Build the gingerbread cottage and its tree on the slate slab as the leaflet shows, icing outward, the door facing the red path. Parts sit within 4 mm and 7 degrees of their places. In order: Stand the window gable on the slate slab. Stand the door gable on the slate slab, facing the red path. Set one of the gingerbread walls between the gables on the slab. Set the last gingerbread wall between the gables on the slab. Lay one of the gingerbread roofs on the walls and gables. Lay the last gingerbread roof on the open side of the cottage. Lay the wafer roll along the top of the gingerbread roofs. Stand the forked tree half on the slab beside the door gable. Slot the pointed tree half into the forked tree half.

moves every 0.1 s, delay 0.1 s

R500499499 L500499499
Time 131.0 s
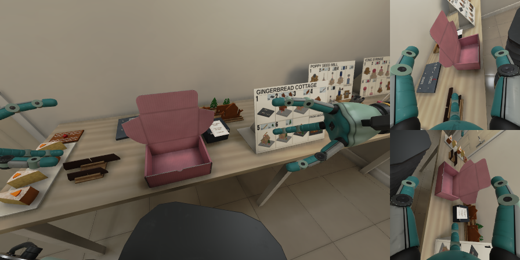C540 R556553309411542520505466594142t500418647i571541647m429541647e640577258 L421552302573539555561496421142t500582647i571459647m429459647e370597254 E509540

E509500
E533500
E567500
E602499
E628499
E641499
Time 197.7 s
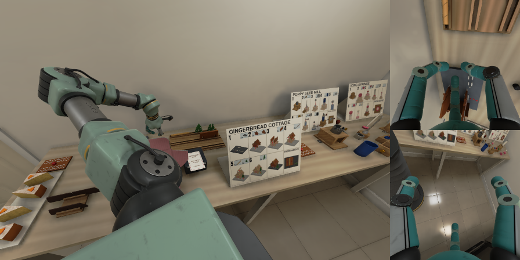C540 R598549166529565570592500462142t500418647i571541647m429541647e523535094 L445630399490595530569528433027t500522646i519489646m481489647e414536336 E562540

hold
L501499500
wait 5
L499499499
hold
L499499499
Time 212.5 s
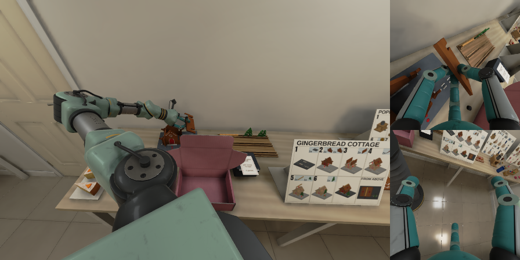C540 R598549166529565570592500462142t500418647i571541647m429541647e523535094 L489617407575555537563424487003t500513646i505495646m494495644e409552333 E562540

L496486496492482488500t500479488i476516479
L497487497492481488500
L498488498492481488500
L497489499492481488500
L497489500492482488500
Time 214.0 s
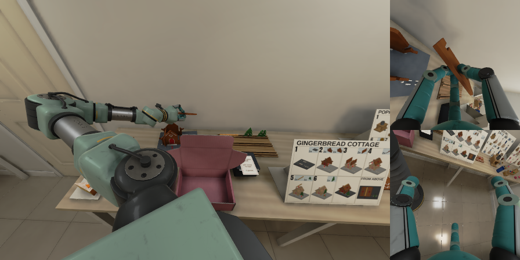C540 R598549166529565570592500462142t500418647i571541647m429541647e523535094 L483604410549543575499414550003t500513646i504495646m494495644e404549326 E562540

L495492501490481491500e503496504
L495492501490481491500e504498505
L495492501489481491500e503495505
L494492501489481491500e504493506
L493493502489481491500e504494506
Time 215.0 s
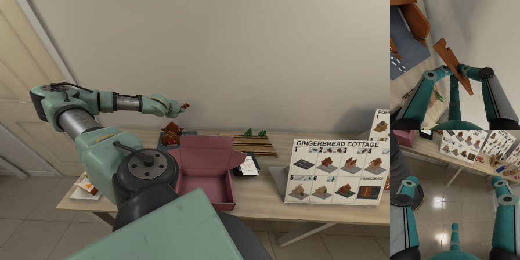C540 R598549166529565570592500462142t500418647i571541647m429541647e523536094 L477600411519560577446440559003t500513646i504495645m494495644e409545332 E562540

L496502502488482493500
L497502501487482493500
L498503500487482493500e511500513
L498504500486482493500
L499505499486482494500
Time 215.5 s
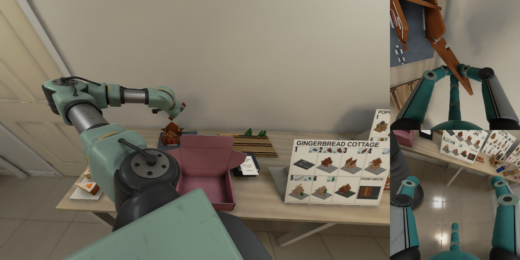C540 R598549166529565570592500462142t500418647i571541647m429541647e523536094 L475602412506573568425458551003t500513646i504495645m494495644e413544338 E562540

L499505499486482494500
L500505498486483495500
L500506499486483494500
L501507499485483495500
L501508499484483495500i477517480
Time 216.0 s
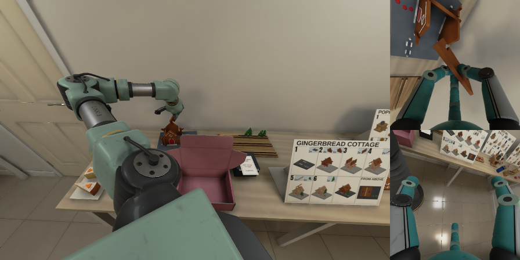C540 R598549166529565570592500462142t500418647i571541647m429541647e523535094 L475605411498585553411474538003t500513646i504495645m494495644e418543342 E562540

L501509499484483495500
L501510500484484495500
L501512501484484495500
L500514502483485496500
L500516503483485496500
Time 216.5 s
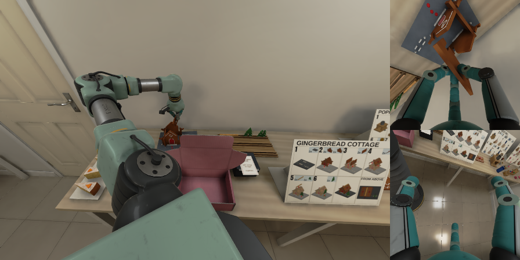C540 R598549166529565570592500462142t500418647i571541647m429541647e523535094 L475611411495596528402490517003t500513646i504495646m494495644e426545350 E562540

L501518503483486496500
L500519503485488497500
L500517502487490497500
L499513501491493498500
L499509500494495499500
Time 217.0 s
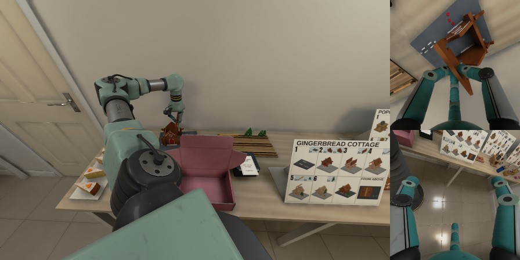C540 R598549166529565570592500462142t500418647i571541647m429541647e523535094 L475619411497600504400497500002t500513646i504495646m494495644e434549356 E562540

L499505499497497500500
hold
hold
hold
hold
hold
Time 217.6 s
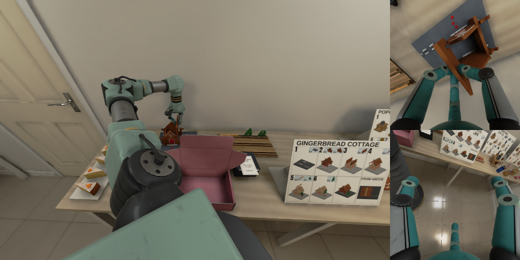C540 R598549166529565570592500462142t500418647i571541647m429541647e523535094 L475622411497600499400497496002t500513646i504495646m494495644e435550357 E562540

L501500499
L501502499
L501505499
L500507499
L500510499
L500513499
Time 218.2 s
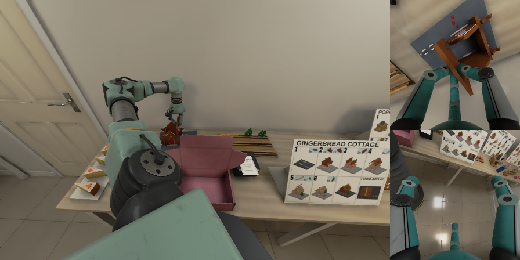C540 R598549166529565570592500462142t500418647i571541647m429541647e523535094 L476624411497600499400497496002t500513646i504495646m494495644e436551357 E562540

L500516499
L500517499
L500515499
L499513499
L499509499
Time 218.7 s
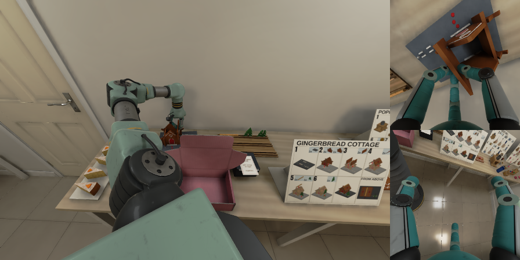C540 R598549166529565570592500462142t500418647i571541647m429541647e523535094 L476631411497600499400497496002t500513646i504495646m494495644e437552358 E562540

L500506499
L500503499
hold
hold
hold
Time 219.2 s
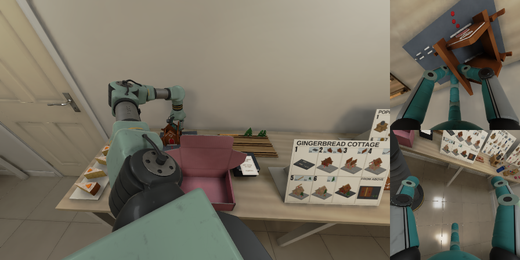C540 R598549166529565570592500462142t500418647i571541647m429541647e523535094 L476634411497600500400497496002t500513646i504495646m494495644e438553358 E562540

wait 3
L500497498
hold
Lt500478487i478517480
L499498499
hold
hold
L499499499
L499500500
L499501500
L499503500
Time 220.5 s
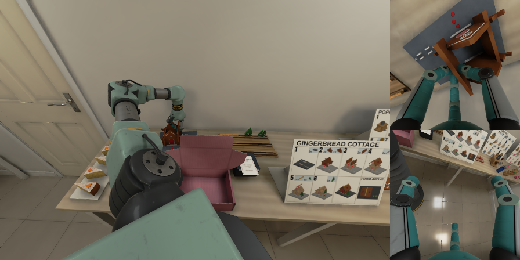C540 R598549166529565570592500462142t500418647i571541647m429541647e523535094 L476634411497600500400497496002t500513646i504495646m494495644e438553358 E562540

L499504499
L500505499501499500500
L500505499
L500505499
L499505499
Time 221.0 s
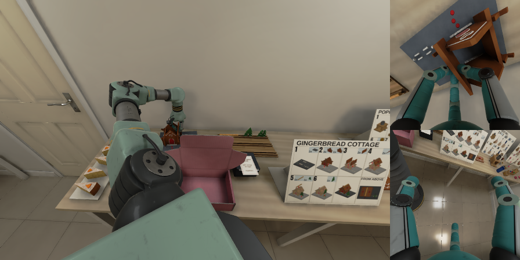C540 R598549166529565570592500462142t500418647i571541647m429541647e523535094 L476636412497600500400497495002t500513646i504495645m494495644e438553358 E562540

L499504499
L499504499
L500504499
L500505499
L500505499
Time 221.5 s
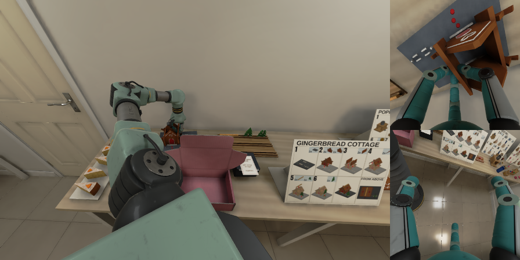C540 R598549166529565570592500462142t500418647i571541647m429541647e523535094 L476639412497600500400497495002t500513646i504495645m494495644e439554359 E562540

L499505499
L499504499
L499504499
L500504499
L499505499
